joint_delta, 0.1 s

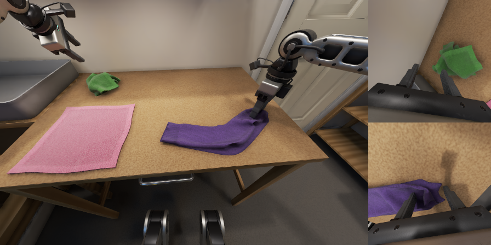R joints 103 54 -102 95 -79 88 -3, 461 -272 124, -4 4 -100, 68 -73 -6, 67. L joints 103 55 -88 71 77 -66 -56, 642 409 266, 66 7 -74, -71 -25 -66, 55. Torso joints 221. Base. Head 0 47. Camera 119 0 423, 68 0 -73, 0 -100 0

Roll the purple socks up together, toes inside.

R498500499506500498505460 L500499500499500500500500 B500500500
